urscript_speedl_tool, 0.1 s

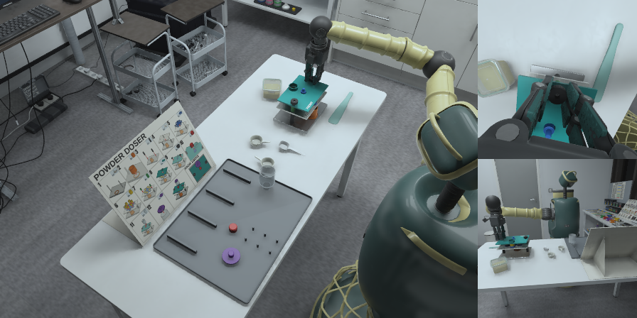R 304 1041 1392, 0 100 0, 78 0 -62, 26. Base. Camera 1185, -1 75 67, 100 1 0

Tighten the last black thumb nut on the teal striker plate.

speedl(in_tool([0.000, 0.000, 0.000, 0.00, 0.00, 1.97]), a=5)
rq_move(217)
set_base([0.000, 0.000, 0.00])
